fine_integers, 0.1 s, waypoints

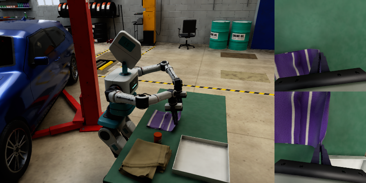R 527 -106 83, 18 -1 -98, 98 -3 18, 7. L 532 124 83, 18 0 -98, 98 -3 18, 6. Base. Camera 707 -1528 1022, -30 86 -42, 95 32 -3
52678,-10607,8276,21535,20943,1904,656,53191,12379,8263,21554,20959,1934,630,0,0,0

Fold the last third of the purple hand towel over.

50653,-10233,10076,20969,20379,2912,719,51166,12754,10063,20944,20400,2837,412,21,0,1
